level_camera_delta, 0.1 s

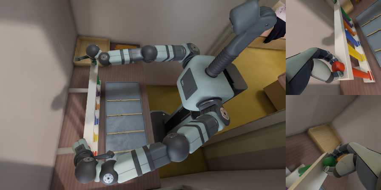R -192 672 620, 0 100 0, -23 0 97, 24, tips 13 20 104, 20 55 105, 5 57 105, -8 36 47. L -130 671 97, -1 100 0, 61 1 -80, 24, tips 13 -20 104, 20 -57 105, 5 -56 105, -9 -36 47. Base. Camera 1727, 16 84 51, 98 -19 0

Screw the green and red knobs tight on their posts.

R502499499500503500485t501514497i499493499m500493497r500500500 L502500499500502500485t499483495i499509498m500510496r500500500 B500500500
